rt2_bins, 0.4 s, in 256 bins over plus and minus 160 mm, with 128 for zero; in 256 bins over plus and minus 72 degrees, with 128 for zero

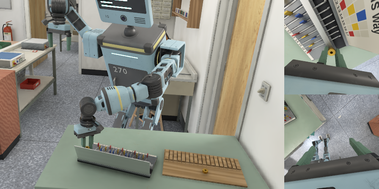R 365 -293 1171, 0 0 -100, 0 -100 0, 110. L 613 71 788, 1 0 -100, 88 -48 1, 23. Base. Camera 1507 713 1477, -86 -37 -35, -42 90 8

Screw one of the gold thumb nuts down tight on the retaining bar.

0 128 128 128 128 128 128 0 128 128 128 129 129 40 254 128 128 128
